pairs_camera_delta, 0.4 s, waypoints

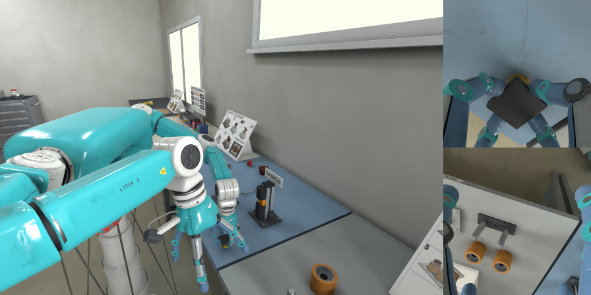R -25 211 446, 24 92 31, 8 -34 94, 126, tips 0 -73 123, 72 0 123, 0 72 123, -72 0 123. L 13 337 816, -2 93 37, 90 -14 40, 34, tips 0 24 122, 24 0 122, 0 -24 122, -23 0 122. Base. Camera 1450, 0 -93 -37

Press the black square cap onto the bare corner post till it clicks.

R: position x=+0 y=+0 z=+0 | L: position x=+0 y=-20 z=-7 grip=-15 thumb thumb_x=+0 thumb_y=-20 thumb_z=-11 index index_x=-28 index_y=+0 index_z=-16 middle middle_x=+0 middle_y=+28 middle_z=-16 ring ring_x=+28 ring_y=+0 ring_z=-16 | base forward=+0 left=+0 turn_left=+0.0
